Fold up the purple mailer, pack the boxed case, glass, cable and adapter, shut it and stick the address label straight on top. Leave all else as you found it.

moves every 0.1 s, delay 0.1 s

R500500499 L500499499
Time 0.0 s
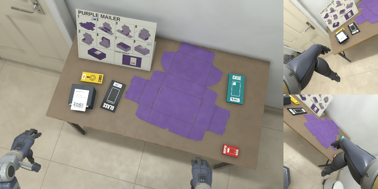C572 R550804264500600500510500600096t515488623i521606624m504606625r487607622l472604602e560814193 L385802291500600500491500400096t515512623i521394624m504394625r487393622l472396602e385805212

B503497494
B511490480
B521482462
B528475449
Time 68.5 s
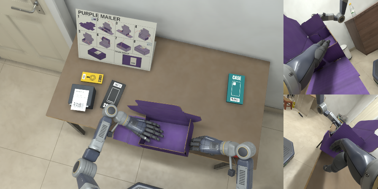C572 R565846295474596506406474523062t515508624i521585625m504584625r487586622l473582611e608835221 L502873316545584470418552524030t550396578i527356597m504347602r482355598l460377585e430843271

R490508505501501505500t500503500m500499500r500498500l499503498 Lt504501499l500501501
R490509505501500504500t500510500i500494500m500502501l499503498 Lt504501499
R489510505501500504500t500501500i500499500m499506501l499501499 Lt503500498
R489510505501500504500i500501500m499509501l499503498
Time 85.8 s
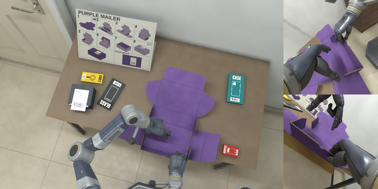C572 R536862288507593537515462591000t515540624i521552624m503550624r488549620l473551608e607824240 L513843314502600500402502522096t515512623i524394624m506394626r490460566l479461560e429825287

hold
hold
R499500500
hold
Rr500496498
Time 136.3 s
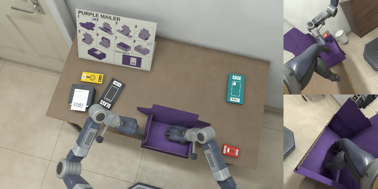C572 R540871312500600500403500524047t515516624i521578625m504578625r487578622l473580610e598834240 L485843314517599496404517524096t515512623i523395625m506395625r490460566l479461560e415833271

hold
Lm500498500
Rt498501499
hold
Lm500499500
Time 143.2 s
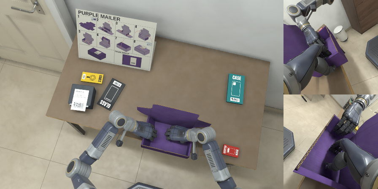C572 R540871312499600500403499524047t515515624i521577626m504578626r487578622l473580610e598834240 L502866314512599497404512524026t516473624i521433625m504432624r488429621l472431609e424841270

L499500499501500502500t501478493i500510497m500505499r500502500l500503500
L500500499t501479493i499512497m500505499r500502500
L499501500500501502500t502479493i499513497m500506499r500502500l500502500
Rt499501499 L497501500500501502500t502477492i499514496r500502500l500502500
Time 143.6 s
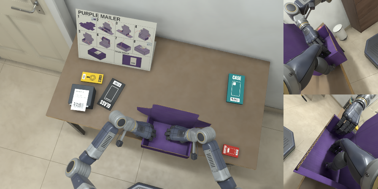C572 R540871312500600500403500524046t515517625i521577625m504578625r487578622l473580610e598834240 L501866314509600498403510524020t515469623i521434625m504433624r488431621l472434609e424840270

L497502500500500502500t502476491i500516495m500508498r500503500l500502500
L498502500500500501500t502475490i500518494m500509497l500502500
Rt499500500 L498501500500500499500t502475490i500518494m500510497r500503499
Lt502474489i499519494r500503499
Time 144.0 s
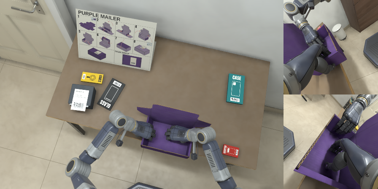C572 R541871312500600500403500524046t515517624i521577625m504578625r487578622l473580610e598834240 L501866314508600498403509525019t515467623i521434625m504434624r488433621l472436609e424840271

Rt498499501i500501501 L498501500499500498500t502473489
L498501500499500498500t503472488i499519494
L498501501500500498500t503471487i500520493m501510496
L498501501500500498500t503470486m501511496r500503500
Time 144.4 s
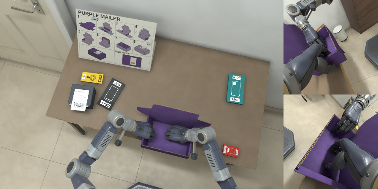C572 R540871312499600500403499524046t515517624i521577626m504578625r487578622l473580610e598834240 L501866314512599497404512525018t515467623i520434625m504434625r487434621l472436609e424840270

L498501500499499498500t503469486i499521493
L498500500i499522492l501502500
L498500500499500498500r501505499
Ri501502500
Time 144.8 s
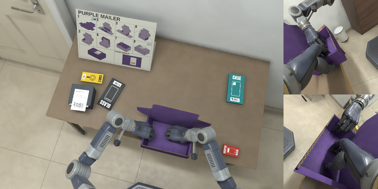C572 R540871312499600500403499524046t515516624i521577626m504578625r487578622l473580610e598834240 L501866314515599496404515524017t515466623i521435625m504434625r487434621l472436609e424841269

Rt498499500 L499500500500500498500
Lt503469485i498521492m500512495r500504499l500502500
Rt498499500
L501499499
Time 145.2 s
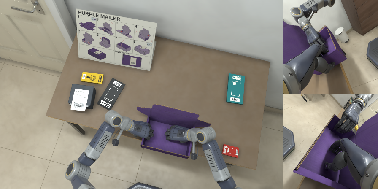C572 R540871312499600500403499524047t515515624i522577625m504578625r487578622l473580610e598834240 L500867315517599496404517524004t515461622i520443623m504442622r488439620l473438609e424842268

Lt503472486i500515494m500506499r500502500l500502500
Ri499503499
hold
Ri499502500 Lt504471485i500517493m501508497r500502500l500502500
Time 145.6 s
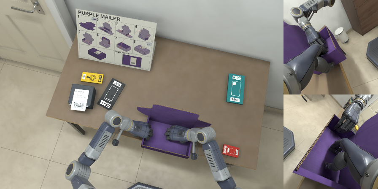C572 R540871312499600500403499524048t515515624i521579625m504578625r487578622l473580610e598834240 L500867315517599496404517524004t515461622i520443624m504442623r488440620l473439609e424842268

Rt499501500i500499500 L502498499500500499500
hold
Ri501500500 Lt503470485i499516493r500503499l500503499
Rt500505500i500498500m500499500 L502498500499500499500
Rt500510499i500496500m500498500
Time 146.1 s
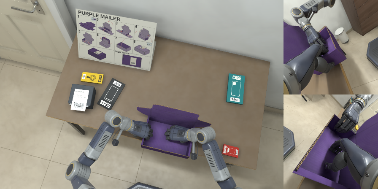C572 R540871312500600500403500524048t515515624i521579625m504578625r487578622l473580610e598834240 L500867315517598496405518524004t515462622i521443624m505443623r488441621l473440609e424842268

Rt501512499i500495500m500497500
Rt500511499
Rt500508500i500497500m500499500
Rt500505500i500499500m500501500
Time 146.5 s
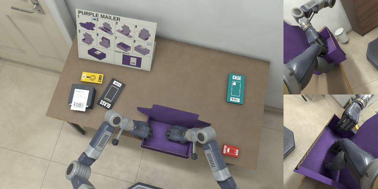C572 R541871312500600500403500524044t515517624i521576625m504575625r487578622l473580610e598834240 L500867315518598495405518524004t515462623i521443624m505443623r488442621l472441609e424842268

Rt500503500 L502499500498500501500t503474489i500513495
Rt500502500i500501500m500502500 L503502500493501506500t502479491i500510496m500505497l501501500
L504505501489501510500t501482493i499509497m500505498r500501500
Rt500501500 L504509502487502510500t501484494i499508497m500504498l500501500
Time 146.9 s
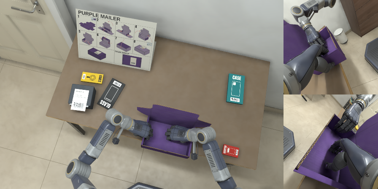C572 R541871312500600500403500524044t515517624i521575625m504576625r487578622l473580610e598834240 L500867315514599490404516524004t515462623i522443624m505443623r488442620l473441609e424840271

Ri500502500 L503512502486502508500t500486495i499507498e512485522
L503515501486501506500t500487496
L502516501489501504500t500487496i500506498
L501514500493501502500
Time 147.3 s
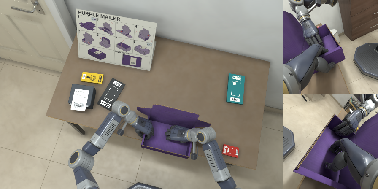C572 R540871312500600501403499524046t515516624i521576625m504577625r487578622l473580610e598834240 L500870315502595470403509524005t515463623i521443625m505443623r488442621l473442609e429834280

L501516500495500502500t502483494i500507498m500500501
Rt501503500 L501516500495499502500t502483494i499506498
Ri500499500 L500516500494499502500t501484494
L500517499493499501500
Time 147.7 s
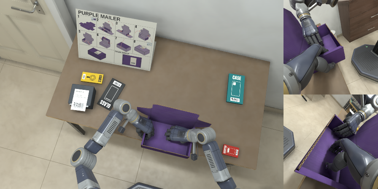C572 R540871311500600501403499524046t514516624i521577625m504577625r487578622l473580610e598834240 L500870315501595468404510526005t517464624i521444624m505443623r488443621l472442609e431833282

L500518499
L500518499492498502500
hold
hold
R500484502 L500513499494498503500t500480492i500508497m500502499
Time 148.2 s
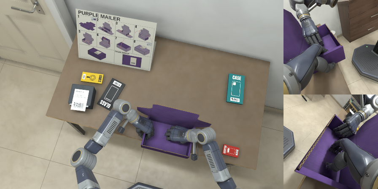C572 R541871311499600501403499524045t514516624i521576625m504577625r487578622l473580610e598834240 L501871315502595468404511527005t517464624i520444624m505443624r488443620l472442609e431833282

R500462504 L500508498496498503500t502469485i500514494m500505498r500501500l501501500
R502450508t500498501i500502501 L500503498497498503500t503467482i499516492m500506497
R503451509500502501500e508475516 L500499499499498503500t503467482i499518492m500507497
R505466505500504501500i500501500 L501499502m500508497r500503499l500501500
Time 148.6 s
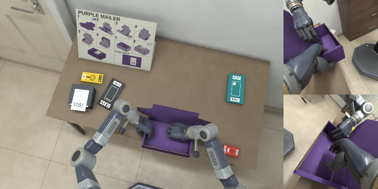C572 R541858313499600500403499524044t515518624i521576625m504577625r487578622l473580610e599829244 L501871316500595470404508526004t518461623i521443625m505443624r488443620l472443609e430833281

R504486500 L501499502t503468483i500520491m500509496
hold
Ll501501500
R500499499 L500499499500500500500
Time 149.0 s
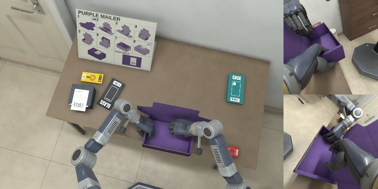C572 R542849315498600500404498527046t515516625i521577625m504577625r487578622l473580610e602824246 L501870317499595469403507524003t518461623i524443625m504443624r488443620l472443609e431833282

R503495498500503500500 L500499503
R507489497501507501500 L501500509499500500500
R513488496502512501500 L504500515
R517491494501516502500 L506500519
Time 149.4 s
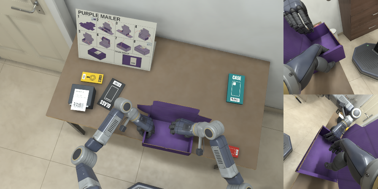C572 R544847315497600501405497532046t515516625i521577625m504577625r487578622l473580610e603824245 L501870319499595469403507525003t519461623i525443625m504443624r487443620l473444609e432832283

R519492493501518502500 L506500521
R520492492501518502500 L506500521
R519492492501518502500 L504500514
R519492493501518502500e507505481
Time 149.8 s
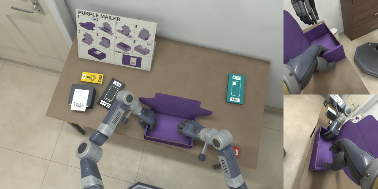C572 R552843312495600504417494556046t515516625i521577625m504577625r487578622l473580610e607828236 L504870328499595469403507525003t519461623i525443625m504443624r488443620l473444609e439826290

R513494495501512501500 Lt500468483i495521490l500501499
L499500499
hold
R499500499500500500500 Lt502468483i499520491
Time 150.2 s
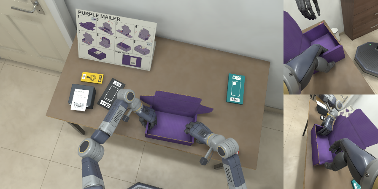C572 R558840310494600506429491570046t515516625i521577625m504577625r487578622l473580610e609830230 L504870329499595469403507525003t518461623i521442625m504443624r487444620l473444609e440825290

hold
hold
hold
L499500499
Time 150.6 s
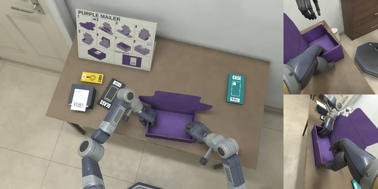C572 R558840310494600506429491570046t515516625i521577625m504577625r487578622l473580610e609830230 L504870329499595469403507525003t516460623i517442624m504443624r487444620l473445608e440825290

R500500498 L498500499
hold
hold
Lt503472487i503519492
L500498499t501486495i502508497m501504498r500501500
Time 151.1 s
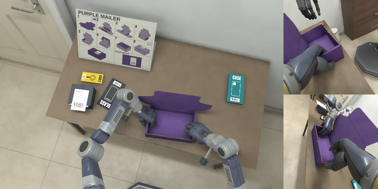C572 R558840310494600506429491570046t515516625i521577625m504577625r487578622l473580610e609830230 L504870329499595469403507525003t516460623i517442625m504443624r487444620l473445608e440825290

Lt500501500i500499500m500499500r500499500
L499494499501501500500t500501500i499498500m500498500r500498500l500498500
L499478498507500500500t500502499i499497500m500497500r500497500l500496500
L499462497512499499500t500503500i499497500m500496500r500496500l500495500e479496497
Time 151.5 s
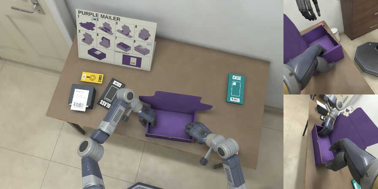C572 R558840310494600506429491570046t515516625i521577625m504577625r487578622l473580610e609830230 L504868330499596470403507525008t516463623i517440625m504441624r487443620l473444608e440825291

L498455495514498498500t500512500i500490500m500491500r500490501l500491501e476495496
L497457494514496498500t500520501i501483500m500487500r500483501l498482501e479497495
L495468495510493498500i501486500m500489501l499484501e482501493
L493479496506490497500t499511501i503492501m500490501r500489500l500487500e484504491
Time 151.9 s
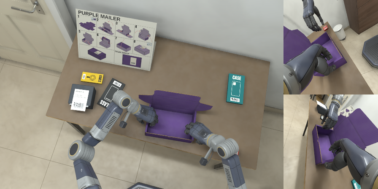C572 R558840310494600506429491570046t515516625i521577625m504577625r487578622l473580610e609830230 L503849329502600492402504521034t516477624i517427625m504430624r487429621l472429609e430823288

L490486495503487497500r500495500
L489488494502485497500i503500500
L489488494503485498500
L490488494503486498500l500499500
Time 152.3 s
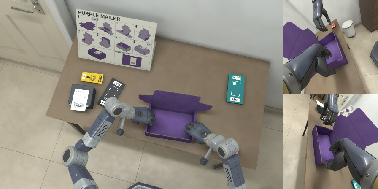C572 R558840310494600506429491570046t515516625i521577625m504577625r487578622l473580610e609830230 L499843327507600498400507501047t515484624i520423625m504422625r487422621l472421609e422827283

L494493496501491498500
hold
L500500500
hold
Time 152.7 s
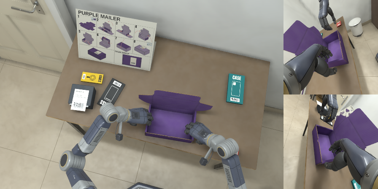C572 R558840310494600506429491570046t515516625i521577625m504577625r487578622l473580610e609830230 L497841326509600501401509490047t515484624i521423625m504422625r487422621l472420609e419829278

R503500499t500496500i500504501m500505501r500504500l500504500 L496499498
R519502501500500499500t500488500i500513501m500513501r500513500l500512499 L479498491501495500500
R537504504500499498500t500480500i500520500m500521500r500518500l500518496 L461497485501489499500
R544502507t501476498i500523498m500524499r500524500l500518493 L454496482500487499500e476514464
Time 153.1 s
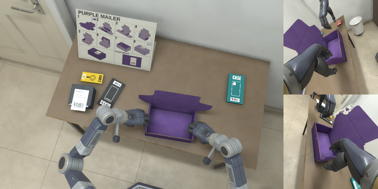C572 R564841311495600506429492570062t515509625i521586626m504586626r487586622l472589609e609830229 L490840324509600502402510485047t515484624i521423625m504422625r487422621l472420609e417831276

R545501510500499500500i500516498m500517499l500510495 L453496482500486499500e479512463
R546506508500498500500l499507496 L453496482500486499500
R545510505500496500500l499505497 L453497482500487499500
R544511500500495501500e506491499 L453497482500487499500
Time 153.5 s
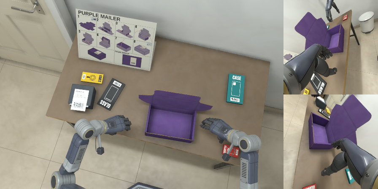C572 R584844315495600506427492567096t516489623i521606624m504606625r487606622l473600605e612827227 L469838316511599505408512464047t515484624i521423625m504422625r487422621l472420609e408838258

R540510496500494502500e506491499 L453496482500487499500
R525506496 L453496482500487499500
L457496484500488499500
R500499500500500500500 L473498490500493500500
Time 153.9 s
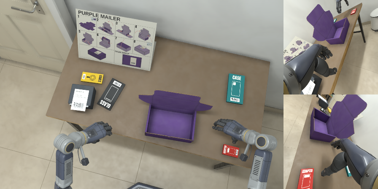C572 R598847314492600505423490563096t516488623i521606624m504606625r487606622l473601604e614824227 L449837308512599508417514446047t515484624i521423625m504422625r487422621l472420609e407843241

R499499500
L499500500
hold
hold
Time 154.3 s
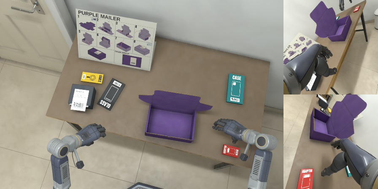C572 R598847315492600505423490562096t516488623i521606624m504606625r487606622l473601604e614824227 L444837307511599509419514443047t515484624i521423625m504422625r487422621l472420609e407844237

hold
B502499501
B509495504
B520488510
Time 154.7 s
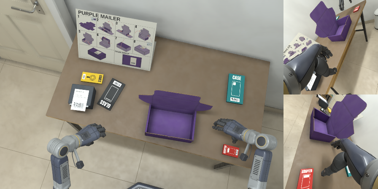C572 R598847315492600505422490562096t516488623i521606624m504606625r487606622l473601604e614824227 L444837307511599509419514443047t515484624i521423625m504422625r487422621l472420609e407844238

B530482515
B539477519
B546474522
B551471525
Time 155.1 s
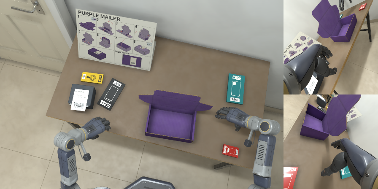C572 R604847332492600505419490558096t516488623i521606624m504606625r487606622l473601604e623824243 L451837316511599509422514439047t515484624i521423625m504422625r487422621l472420609e415844244

B554470526
B554470526
B551472525
B546474523
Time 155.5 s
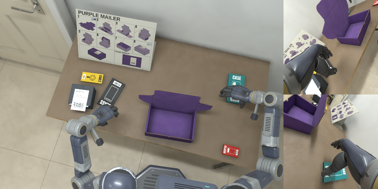C572 R611848361491600504415490552096t516488623i521606624m504606625r487606622l473601604e637824272 L460837333510599510428514433047t515484624i521423625m504422625r487422621l472420609e430844257

B540477520
B531482516
B521488511
B511494505
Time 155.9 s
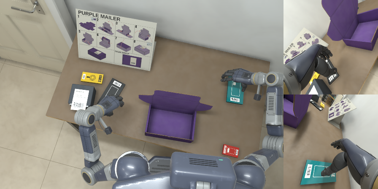C572 R615848381491600503412490547096t516488623i521606624m504606625r487606622l472602604e647824295 L466837344509599510432514428047t515484624i521423625m504422625r487422621l472420609e441844267

hold
hold
hold
hold
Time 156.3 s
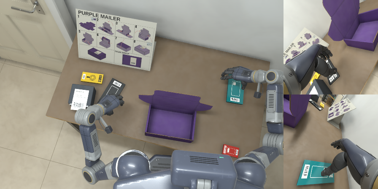C572 R614847382491600504412490546096t516488623i521606624m504606625r487607622l472602604e648824299 L465837344509599511432514428047t515484624i521423625m504422625r487422621l472420609e442844269

hold
hold
hold
hold
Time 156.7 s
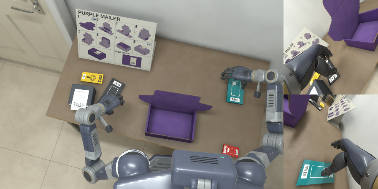C572 R615847382491600503412490546096t516488623i521606624m504606625r487606622l472602604e648824299 L466837345509599510432514428047t515484624i521423625m504422625r487422621l472420609e442844269

hold
hold
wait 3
R507505497500494497500
R514510496499488495500
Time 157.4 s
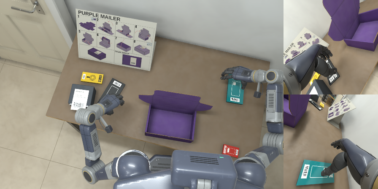C572 R615847382491600503412490546096t516488623i521606624m504606625r487606622l472602603e648824299 L466837345509599510432514428047t515484624i521423625m504422625r487422621l472420609e442844269

R520509498499486495500
R523509499499486497500
R518519499499487498500
R512529500500489499500
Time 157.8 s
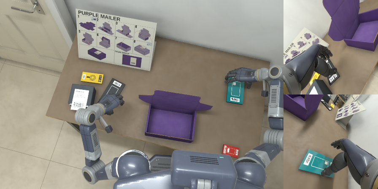C572 R623852381497600501404497528096t516488623i521606624m504606625r487607622l472602603e648819303 L466837345509599510432514428047t515484624i521423625m504422625r487422621l472420609e442844269

R506521500500494499500
hold
hold
R500499498500500500500
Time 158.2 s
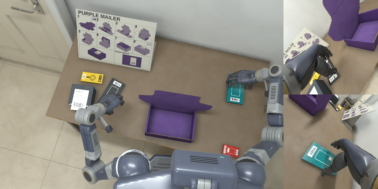C572 R627860382498600500402498518096t516488623i521606624m504606625r487607622l472603603e646819306 L466837345509599510432514428047t515484624i521423625m504422625r487422621l472420609e442844269

R500499499
hold
hold
hold
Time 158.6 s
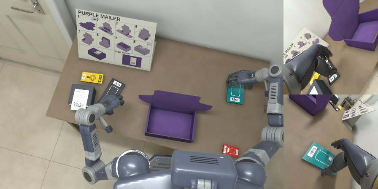C572 R627860382498600500402498518096t516488623i521606624m504606625r487607622l472603603e646819306 L466837345509599510432514428047t515484624i521423625m504422625r487422621l472420609e442844269

hold
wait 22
R499517499
R499532499
R500530499e496506500
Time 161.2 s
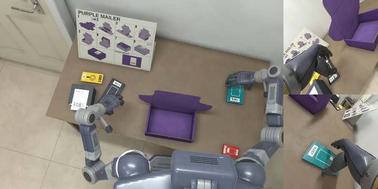C572 R626865382498600500402498518096t516488623i521606624m504606625r487607622l472603603e645820306 L466837345509599511432514428047t515484624i521423625m504422625r487422621l472420609e442844269

R500520499
R500509499
hold
Rt499500500m500500501
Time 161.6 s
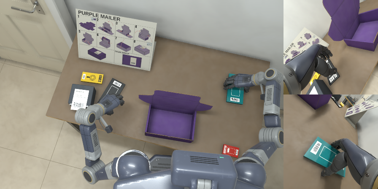C572 R626873382498600500402498518096t516488623i521606624m504606625r487607622l472603603e644822306 L466837345509599511432514428047t515484624i521423625m504422625r487422621l472420609e442844269

hold
R500501499
R500501499
Rt500511502i500495501m500495500r500495500l500496502
hold
Ri500494501l500495502
Rt500508501i500494500m500495500r500496500l500495502
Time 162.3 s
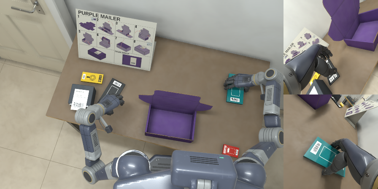C572 R626872382498600501402498518095t515492624i521601625m504604625r487602622l473598605e644822306 L466837345509599511432514428047t515484624i521423625m504422625r487422621l472420609e442844269

Rm500494500r500496500l500495502
Ri500496500r500496500l499494502
Rt500502500i500501500m500494500r500496500l499495501
Rm500494500r500495500l499497500
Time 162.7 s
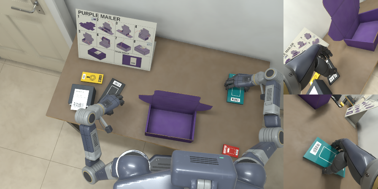C572 R626872382498600500402498518088t515495624i521596625m504600625r488598622l473589609e644822306 L466837345509599511432514428047t515484624i521423625m504422625r487422621l472420609e442844269

Rm500494501l499501499
Rt500502501m500494501r500501500l499503498
Rm500494501l499503498
Rl499503498
